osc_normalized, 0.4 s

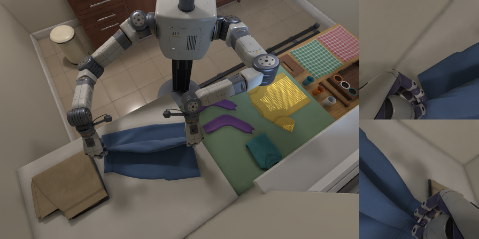R 672 -378 79, -3 -1 -100, 97 25 -3, 0, tips 18 43 122, 23 59 126, 4 58 125, -12 52 122, -28 53 109. L 619 37 127, -3 -1 -100, -97 -26 3, 0, tips 18 -46 122, 23 -60 126, 4 -54 124, -12 -51 121, -28 -53 109. Base. Camera 831 -24 914, -37 2 -93, -3 100 3

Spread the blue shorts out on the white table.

[0.020, 0.007, -0.006, 0.002, 0.014, 0.001, 0.99, 0.000, 0.000, 0.000, 0.000, 0.000, 0.000, 0.000, 0.000, 0.000, 0.000, 0.000, 0.000, 0.000, 0.000, 0.000, 0.025, 0.006, -0.006, 0.000, 0.000, 0.000, 1.00, 0.000, 0.000, 0.000, 0.000, 0.000, 0.000, 0.000, 0.000, 0.000, 0.000, 0.000, 0.000, 0.000, 0.000, 0.000, 0.000, 0.000, 0.000]
